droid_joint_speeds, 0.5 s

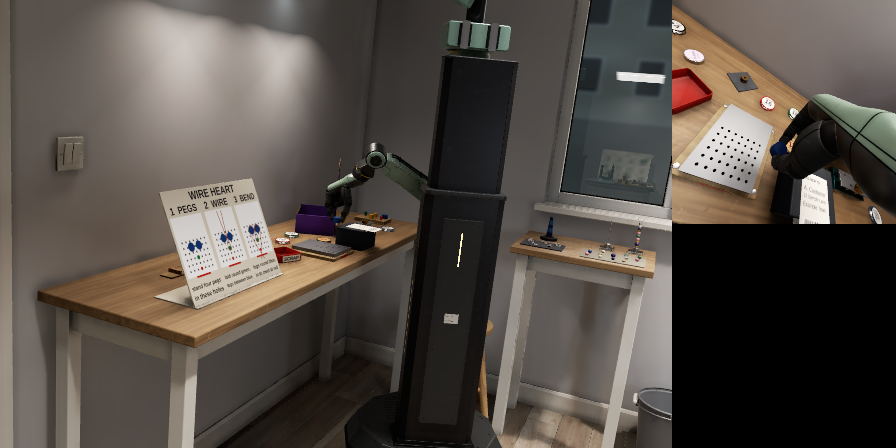R joints -102 -9 129 -26 -93 39, 77 388 125, 0 -2 -100, 57 82 -1, 9, tips 20 36 149, 21 75 150, 8 54 75, -13 51 67. Torso joints 764. Base. Camera -2255 495 581, 98 -4 -20, -3 -100 9

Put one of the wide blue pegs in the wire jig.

[-0.06, 0.04, -0.40, 0.05, 0.41, 0.02, 1.00, 0.000, 0.000, 0.000, 0.000, 0.000, 0.000, 0.000, 0.000, 0.000, 0.000, 0.000, 0.000, 0.000, 0.000, 0.000, 0.000]
